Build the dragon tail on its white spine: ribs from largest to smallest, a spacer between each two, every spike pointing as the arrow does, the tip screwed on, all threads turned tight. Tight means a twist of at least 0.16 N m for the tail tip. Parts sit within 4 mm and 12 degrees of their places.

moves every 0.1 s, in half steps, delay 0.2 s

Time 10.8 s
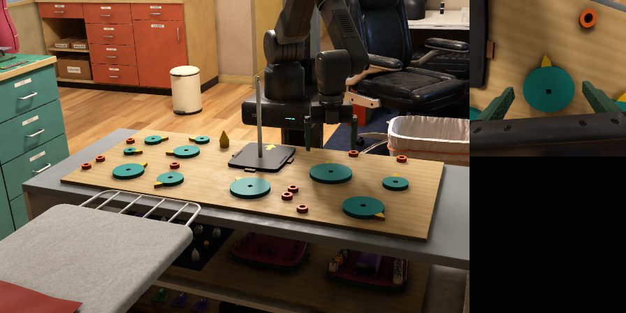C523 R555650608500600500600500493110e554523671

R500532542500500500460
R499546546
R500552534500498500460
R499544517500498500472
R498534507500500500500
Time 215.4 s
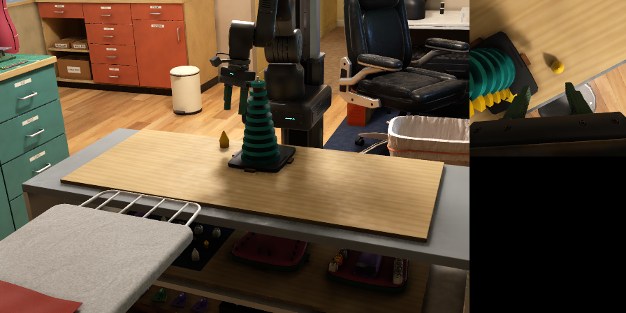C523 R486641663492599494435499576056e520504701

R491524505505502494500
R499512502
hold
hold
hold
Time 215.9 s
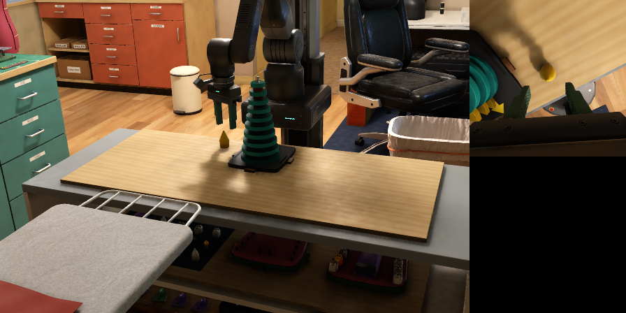C523 R482649665500600500436500577056e513508694

hold
hold
R503498503
hold
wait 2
R498508499
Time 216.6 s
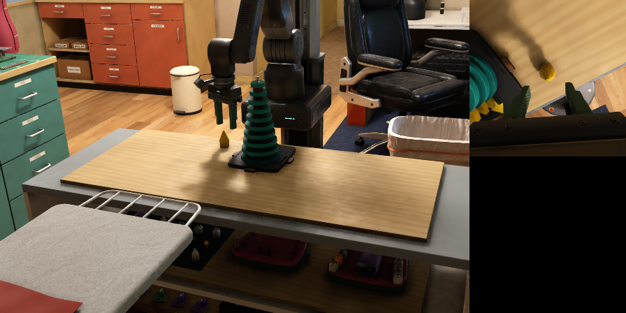C523 R483649665500600500436500577056e514508694

R493518496
R489536493
R489550491
R492552494
R498546499
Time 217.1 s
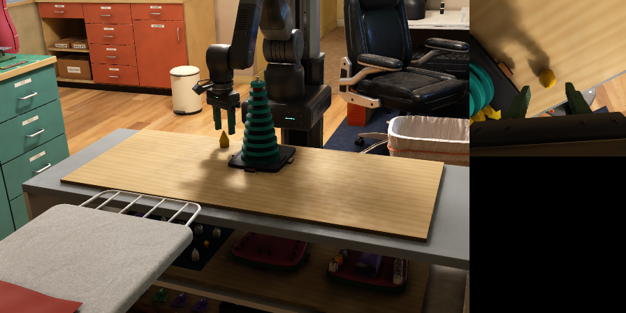C523 R481656663500600500436500577056e510513687

R501532502
R501520504500500500460
R501508502498500501460
R502504501498500501460
R502500501500500500460
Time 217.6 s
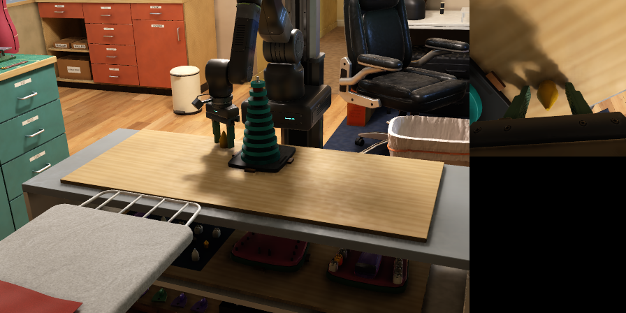C523 R480664663500600500436500577050e506518680

R501500502500500500468
hold
hold
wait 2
R501486502
R500468500
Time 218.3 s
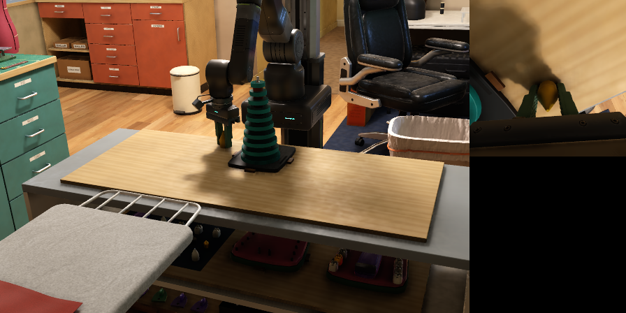C523 R480665663500600500436500577030e506519680

R505438496500498500500
R510412491502496499500
R518394482502492499500
R524384474502488499500
R529380470502484499500
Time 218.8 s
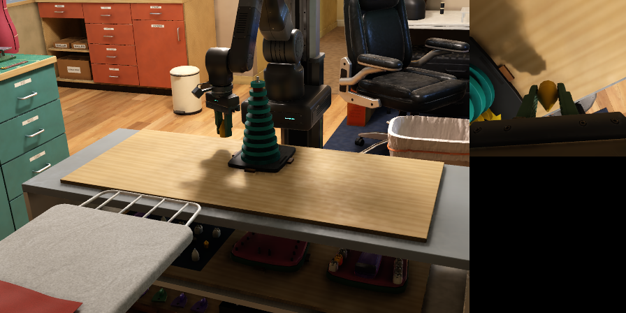C523 R481650662500600500435500576030e514508694

R533382469501484498500
R535384464499484498500
R538386461499484498500
R544390458500482500500
R548398452500480500500
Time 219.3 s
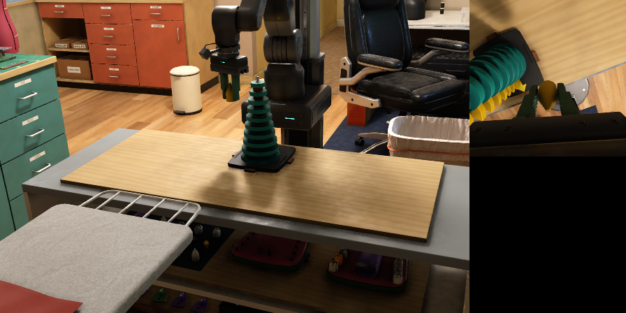C523 R490618652501600501425500566030e526499714

R554414444500480500500
R557436439498480499500
R551470441498484501500
R541500448500486500500
R525518465
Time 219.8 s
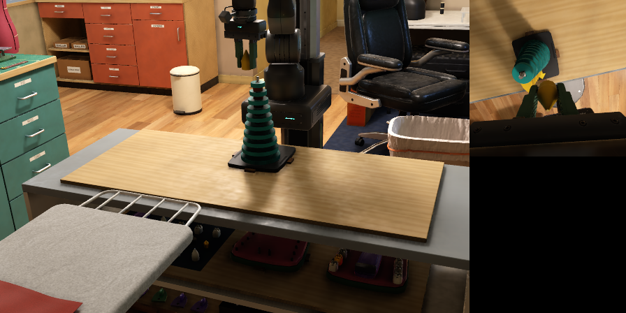C523 R503595638500600500414500551030e531498716

R510520484
R501512498
R501504502498498501500
hold
R501498502500500500500
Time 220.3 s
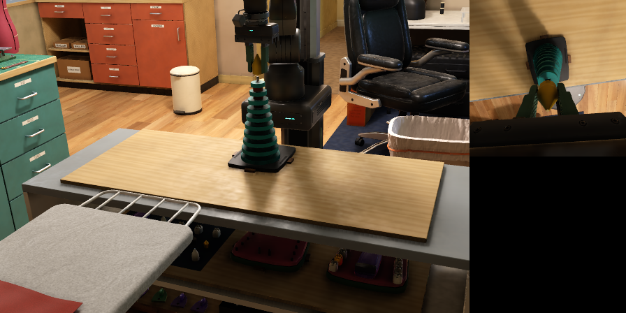C523 R507599631500600500412500547030e532500711

hold
R499500502
R499502502
R498504501
R498506501
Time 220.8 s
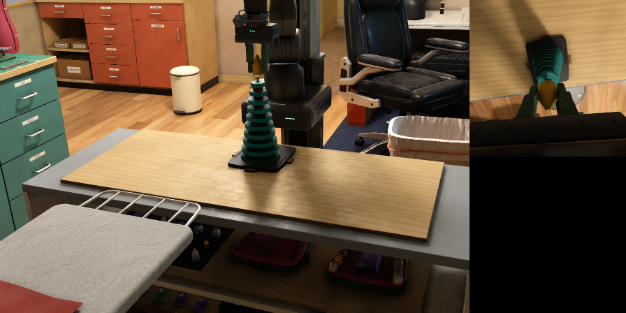C523 R507599631500600500412500547030e532500711

R498508501
R501510502
R501512502
R501510502
R501508502
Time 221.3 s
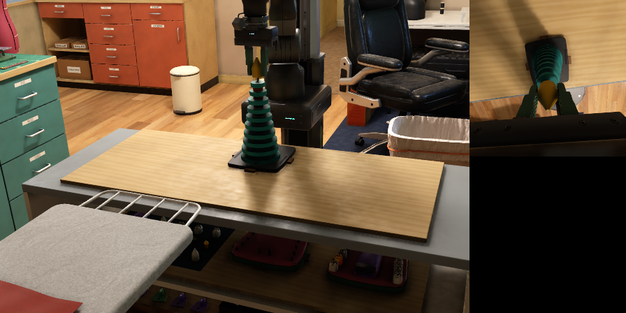C523 R507602631500600500412500547030e531500709

R501504502
hold
hold
R500502500500532500500
R500502500500566500500
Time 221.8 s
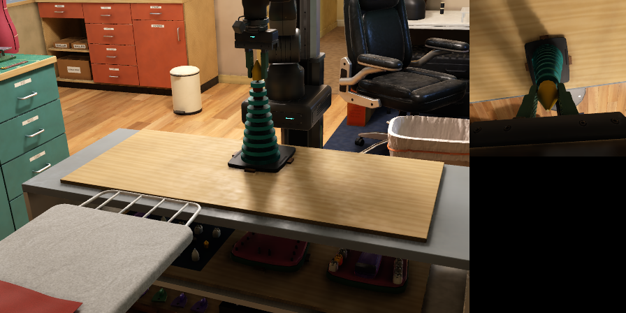C523 R507603631500600500412500547030e531500709

R501502502500592500500
R500502500500606500500
R500502500500612500500
R500502500500612500500
R500502500500612500500
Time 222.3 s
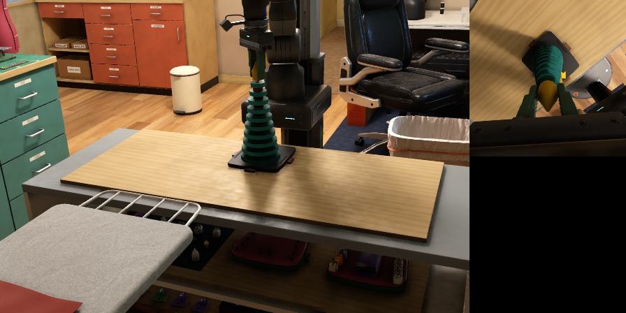C523 R507603631500600500473500596030e531500709

R500502500500614500500
R500502500500614500500
R500502500500614500500
R500502500500612500500
R500502500500612500500
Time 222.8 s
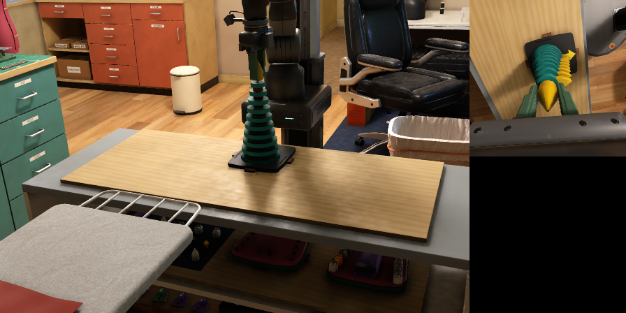C523 R507603631500600500569500573030e531500709

R500502500500614500500
R500502500500614500500
R500502500500614500500
R500502500500614500500
R500502500500612500500
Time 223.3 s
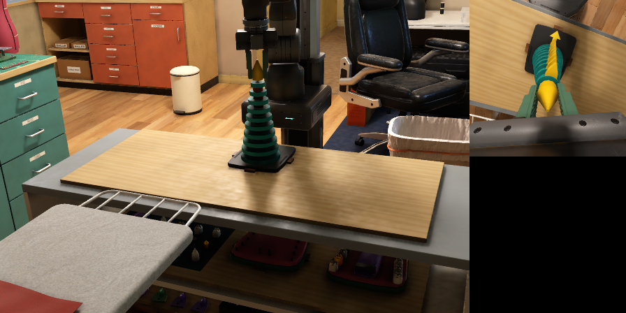C523 R507603631500600500598500478030e531500709

R500502500500612500500
R500502500500614500500
R500502500500614500500
R500502500500614500500
R500502500500612500500
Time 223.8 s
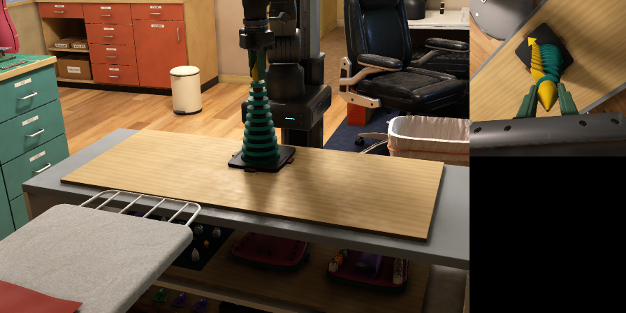C523 R507603631500600500532500405030e531500709

R500502500500612500500
R500502500500614500500
R500502500500614500500
R500502500500612500500
R500502500500604500500
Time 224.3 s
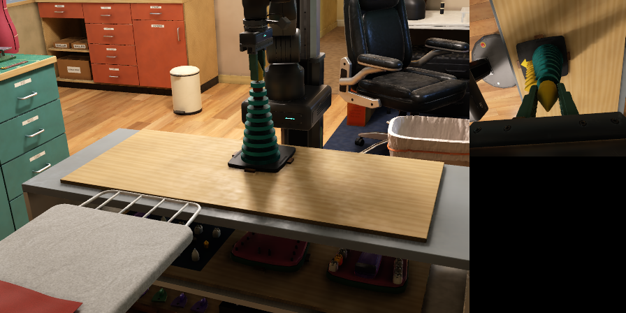C523 R507603631500600500435500424030e531500709

R500502500500590500513
R500502500500558500500
R501502502500526500500
hold
hold
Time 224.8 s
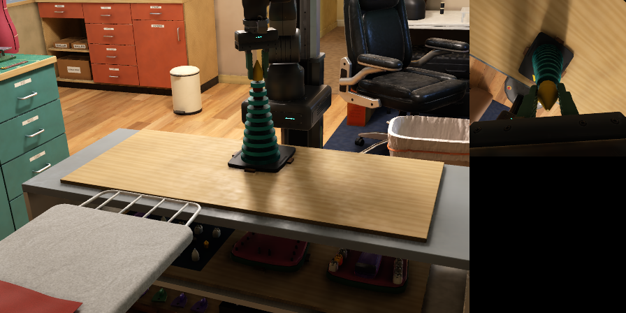C523 R507603631500600500402500479030e531500709

hold
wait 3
R498500501500468500500
R498500501500436500500
R501498502500414500500
R501498502500400500500
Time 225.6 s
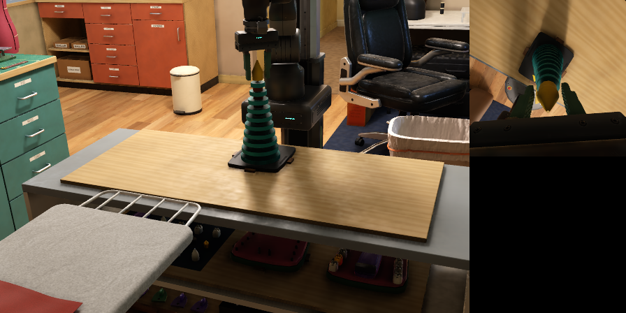C523 R507604631500600500407500464043e531500709

R501498502500394500500
R501500502500392500500
R501500502499392498500
R499498502499392498500
R499498502500392500500
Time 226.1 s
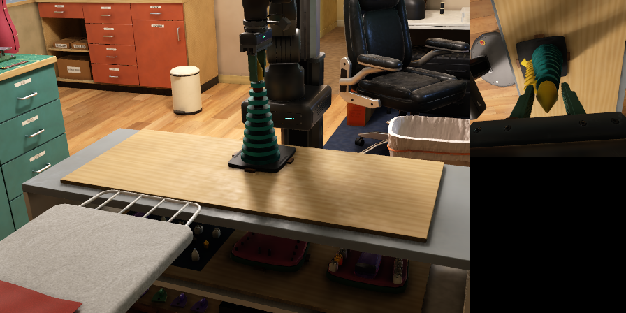C523 R507604631500600500473500404043e531500709

R501498502500392500500
R501500502500392500500
R501500502500394500500
R501500502500394500500
R501498502500392500500
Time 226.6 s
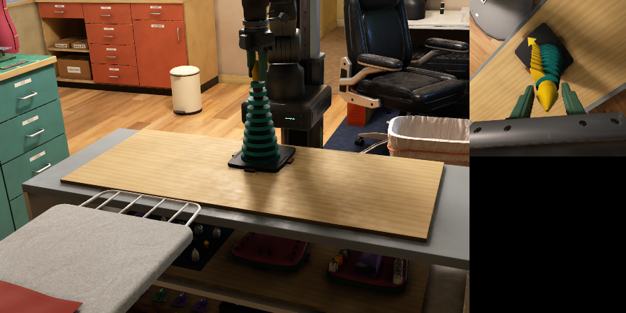C523 R507604631500600500566500425043e531500709

R501498502500392500500
R501498502500392500500
R501500502500392500500
R498500501500392500500
R499500502500392500500
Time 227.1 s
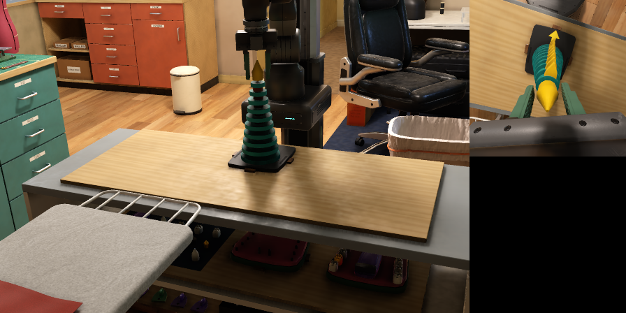C523 R507603631500600500599500515043e531500709

R501498502500394500500
R501498502500394500500
R501498502500392500500
R499500502500392500500
R501500502500394500500
